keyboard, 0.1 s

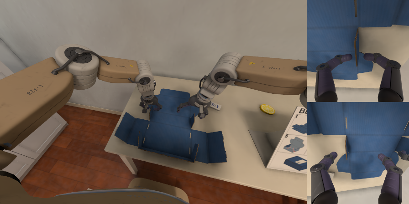R 190 487 348, -12 98 14, -96 -15 23, 106, tips 0 -61 146, 0 61 147. L -13 544 422, 10 98 18, -97 5 23, 26, tips 0 21 131, 0 -21 131. Base. Camera 1371, 0 75 66, 100 0 0

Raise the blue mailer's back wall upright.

R> a15 r2 s14 l2 L> w1 x7 thumb 0 -6 1 index 0 6 0
